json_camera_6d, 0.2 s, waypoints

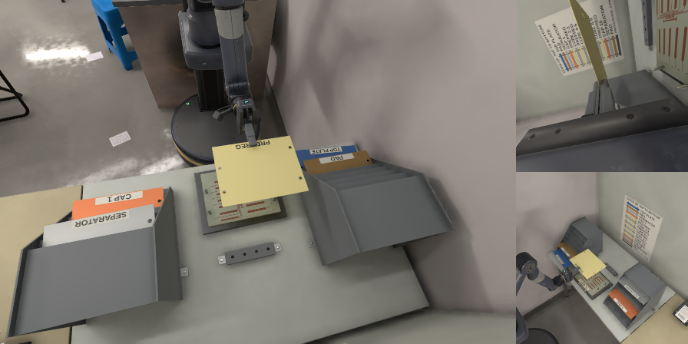R -15 -82 727, 23 87 -43, -8 46 88, 0. Base. Camera 798, 8 -45 -89
{"arm": {"position": [-0.015, -0.082, 0.727], "rotation": [-0.969, 0.171, -0.179, -0.082, 0.458, 0.885], "gripper": 0.000}, "base": [0.000, 0.000, 0.000]}

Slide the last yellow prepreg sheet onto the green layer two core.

{"arm": {"position": [-0.062, -0.038, 0.798], "rotation": [-0.970, 0.166, -0.176, -0.086, 0.444, 0.892], "gripper": 0.000}, "base": [0.000, 0.000, 0.000]}
